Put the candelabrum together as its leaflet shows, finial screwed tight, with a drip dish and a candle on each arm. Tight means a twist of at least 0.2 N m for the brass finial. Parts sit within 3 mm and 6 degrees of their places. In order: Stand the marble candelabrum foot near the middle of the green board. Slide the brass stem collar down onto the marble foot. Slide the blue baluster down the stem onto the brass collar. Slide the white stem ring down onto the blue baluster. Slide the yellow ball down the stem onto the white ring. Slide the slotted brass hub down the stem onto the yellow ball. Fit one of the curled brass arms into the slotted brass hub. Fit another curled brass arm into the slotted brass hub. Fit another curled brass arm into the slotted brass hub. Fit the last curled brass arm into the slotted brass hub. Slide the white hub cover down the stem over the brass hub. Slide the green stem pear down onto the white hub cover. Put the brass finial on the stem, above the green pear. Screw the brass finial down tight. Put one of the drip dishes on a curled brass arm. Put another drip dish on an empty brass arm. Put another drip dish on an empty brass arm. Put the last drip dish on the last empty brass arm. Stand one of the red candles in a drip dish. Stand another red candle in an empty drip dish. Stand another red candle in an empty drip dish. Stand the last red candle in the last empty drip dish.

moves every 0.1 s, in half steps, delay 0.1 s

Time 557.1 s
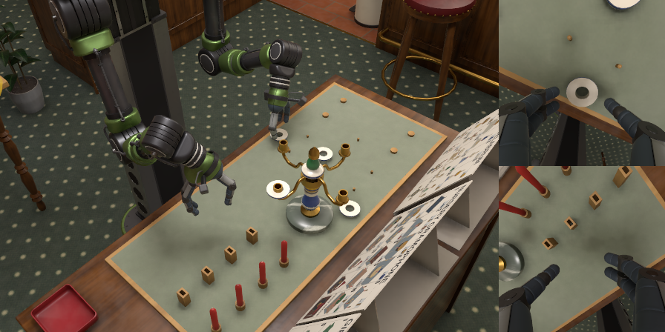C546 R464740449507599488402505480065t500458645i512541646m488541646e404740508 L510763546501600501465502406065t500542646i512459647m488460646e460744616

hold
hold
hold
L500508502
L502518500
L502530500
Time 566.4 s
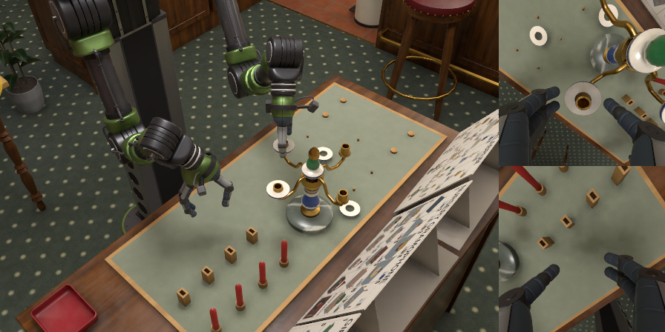C546 R463741449507599488402504480065t500458645i512541646m488541646e404740509 L511722488502600502490503400064t500541645i512460647m488460646e487726560

L532466531498496502500
L550486547
L562506561498494502500
L569534568498494500500
L570556573500492500500
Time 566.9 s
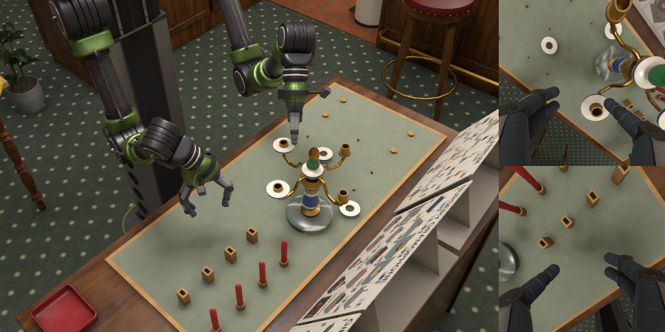C546 R463741449507599488402504480065t500458645i512541646m488541646e404740509 L521720496501600501494501400065t500541645i512459647m488460646e492727564

L567576572500492500500
L561590571
L555600568500494500500
L549606566500494500500
L547610565500492500500
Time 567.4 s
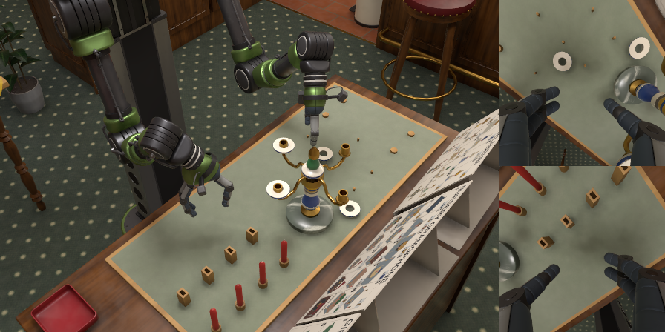C546 R463741450507599488402504480065t500458645i512541646m488541646e404740509 L534738510501600501498501400065t500541645i512459647m488460646e491735580

L544610563
L540602558502494500500
L533588551
L526570542500496500500
L518552531500496500500
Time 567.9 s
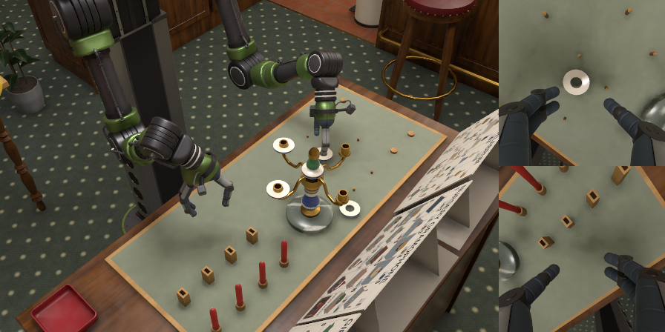C546 R463741450507599488402504480065t500458645i512541646m488541646e404740509 L542758521500600502502502400065t500541645i512459647m488460646e486740591

L511536522
L508522513
hold
hold
hold
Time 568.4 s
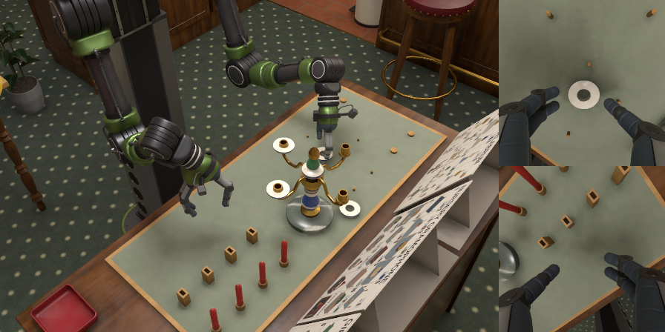C546 R463741450507599488402504480065t500458645i512541646m488541646e404740509 L544763524500600502503502400065t500541645i512459647m488460646e484741594

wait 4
L498498500
hold
hold
hold
L496508497
L493516495
L493528495
L494534497
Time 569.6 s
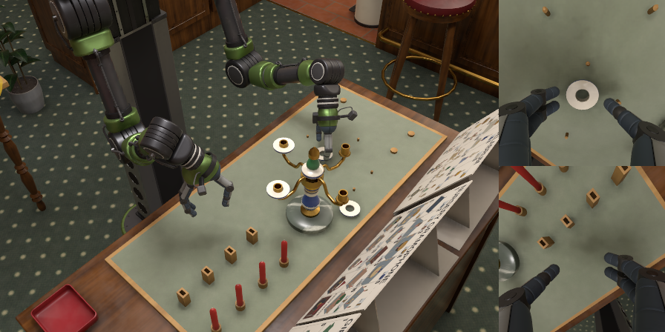C546 R463741450507599488402504480065t500458645i512541646m488541646e404740509 L543766523500600502503502400065t500541645i512459647m488460646e484741594

L498532500
L498524502
L500514502
hold
hold
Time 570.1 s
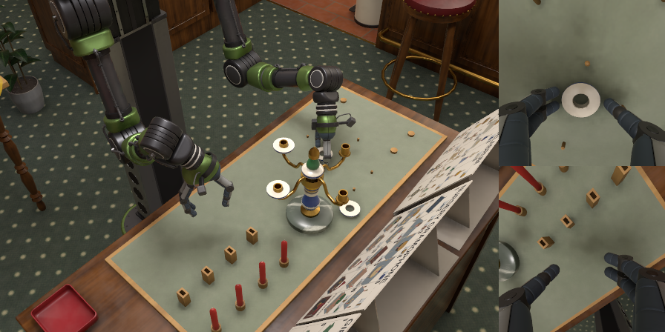C546 R463741450507599488402504480065t500458645i512541646m488541646e404740509 L543770523500600502503502400065t500541645i512459647m488460646e482742595

L498500502t500496500i500504500m500504500
Lt500488500i500512500m500512500
Lt500488500i500512500m500512500
Lt500496500i500503500m500503500
Lt500497499i500501499m500501499
Lt500492498i500505499m500505499
Lt500487497i500509498m500509498
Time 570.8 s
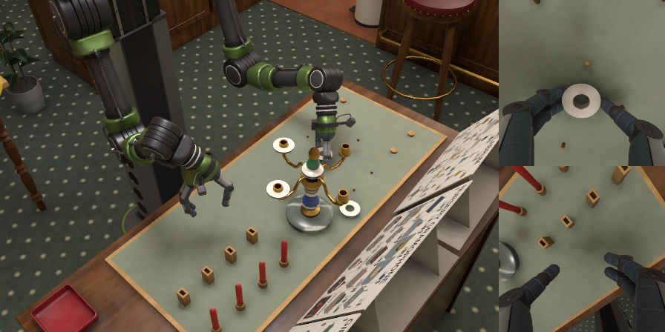C546 R463741450507599488402504480065t500458645i512541646m488541646e404740509 L543770523500600502503502400050t500534645i512466647m488467646e482742595

Li500509498
Lt500487497i500511498m500511498
hold
Li500511498
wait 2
L500494502
L500490502
L500476500
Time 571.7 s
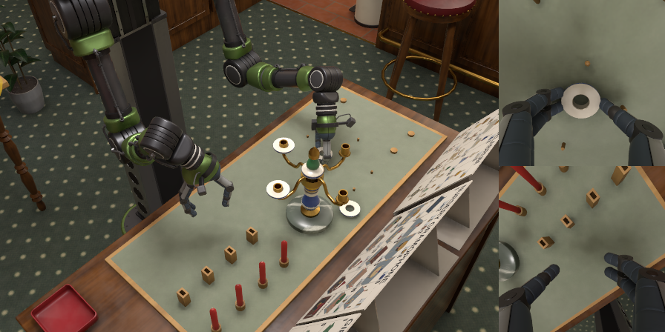C546 R463741450507599488402504480065t500458645i512541646m488541646e404740509 L543770523500600502503502400049t500533645i512467646m488467646e482742595

L498462498
L496438487
L493418477500504500500
L490398458500506500500
L488386446500508502500
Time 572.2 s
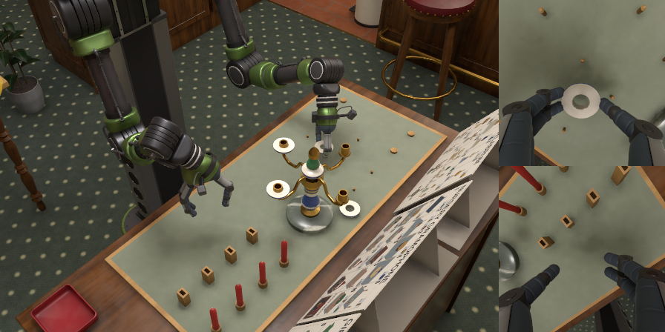C546 R463741450507599488402504480065t500458645i512541646m488541646e404740509 L542758519500600502502502400049t500533645i512467646m488467646e486740590

L485380433500508502500
L484378425498508502500
L485380419498510500500
L484384415498510500500
L487390409500510500500
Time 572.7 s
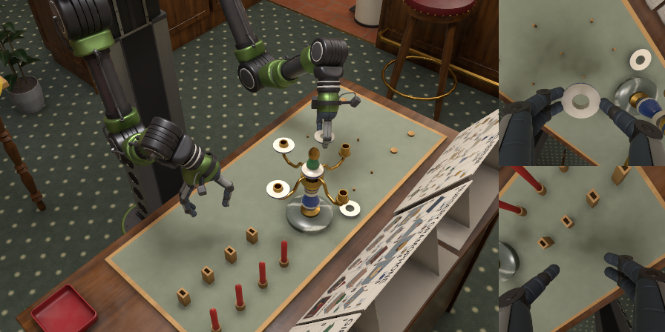C546 R463741450507599488402504480065t500458645i512541646m488541646e404740509 L540734504500600501496501400049t500533645i512467646m488467646e497731573

L490398402500510502500
L497410391500512502500
L507426382500512500500
L516446373498512500500
L523464368498512500500
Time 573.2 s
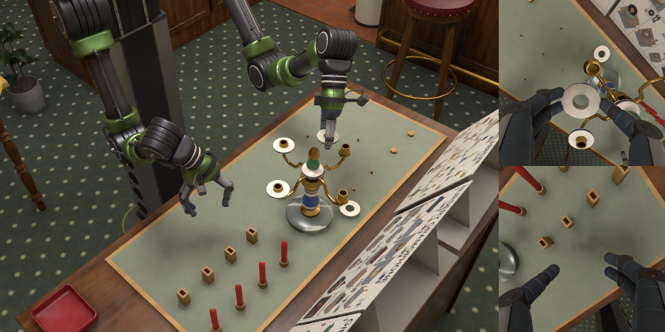C546 R463741449507599488402504480065t500458645i512541646m488541646e404740509 L540716481499600502488502401049t500533645i512467646m488467646e504714554

L527482364498510500500
L527494364498510498500
L526504374498510498500
L522508388498510498500
L517508411
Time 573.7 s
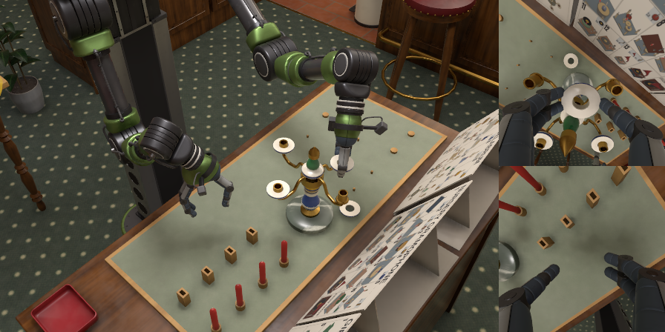C546 R463741449507599488402504480065t500458645i512541646m488541646e404741509 L545715454499600503480503402049t500533645i512467646m488467646e508692538

L514508433496506497500
L508506457
L506504475
hold
hold
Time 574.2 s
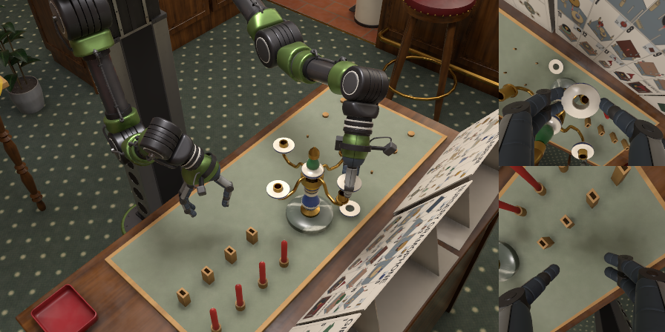C546 R463741449507599488402504480065t500458645i512541646m488541646e404741509 L547716443500600502478502403049t500533645i512467646m488467646e509680533

hold
hold
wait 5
L499498506
hold
hold
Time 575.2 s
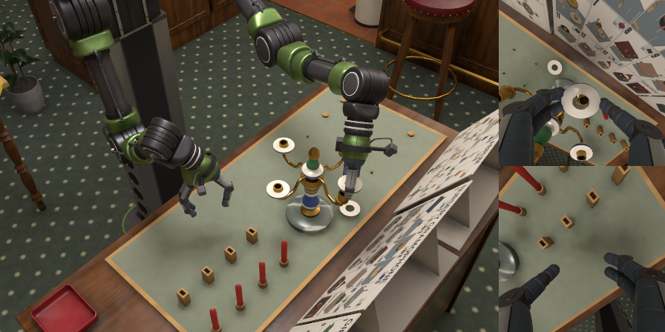C546 R463741449507599488402504480065t500458645i512541646m488541646e404741509 L547716443500600501478501403049t500533645i512467646m488467646e509680534

hold
L492500503
L486502500502500498500
L480510499
L480516499
L484520500
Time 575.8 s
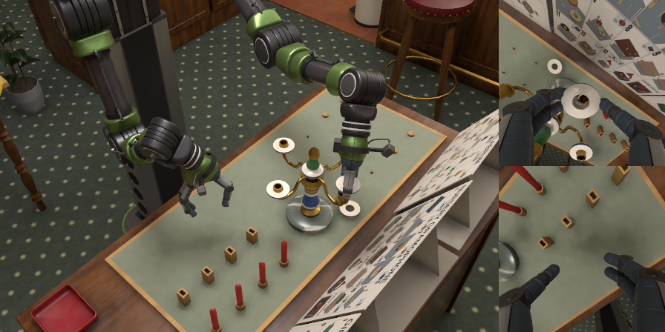C546 R463741449507599488402504480065t500458645i512541646m488541646e404741509 L545717443501600502478502403049t500533645i512467646m488467646e508681533

L490520501
L496516501
L499512504
L499506504
hold
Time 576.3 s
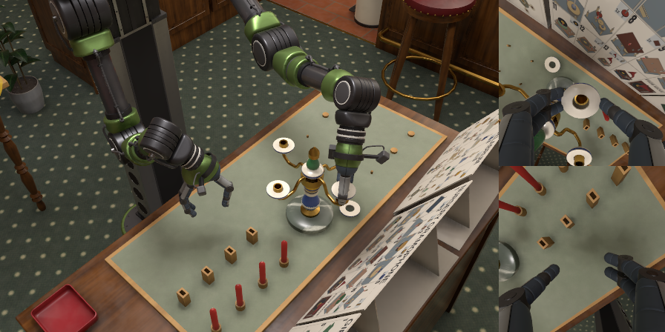C546 R463741449507599488402504480065t500458645i512541646m488541646e404741509 L544721442501600502478503403049t500533645i512467646m488467646e507683533

hold
hold
hold
hold
L499504504
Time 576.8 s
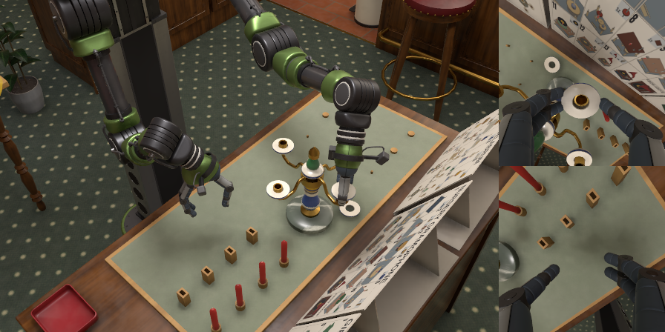C546 R463741449507599488402504480065t500458645i512541646m488541646e404741509 L544722442501600502478503403049t500533645i512467646m488467646e507683533

L499510504
L499516504
L499520504
L499518504
L499514504t500491499i500509499m500508499
